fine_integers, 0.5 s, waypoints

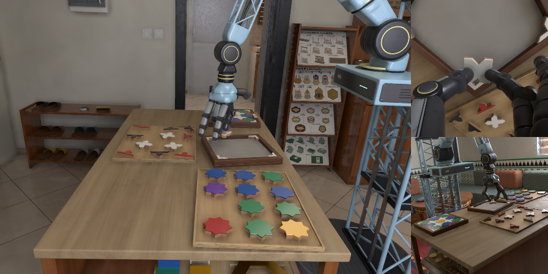R 619 26 89, 0 0 -100, 55 83 0, 18, tips 0 -22 176, 30 97 176, 0 19 179, -30 97 176. Base. Camera 680 1173 466, 0 -94 -34, -100 -2 4
61896,2641,8860,9049,30043,-14,1774,0,-2196,17584,3034,9684,17583,0,1908,17870,-3034,9683,17584,0,0,0

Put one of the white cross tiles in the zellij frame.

59847,3246,7491,8810,30201,-58,323,0,-296,16782,3034,9646,17601,0,-1178,16369,-3034,9646,17601,0,0,0
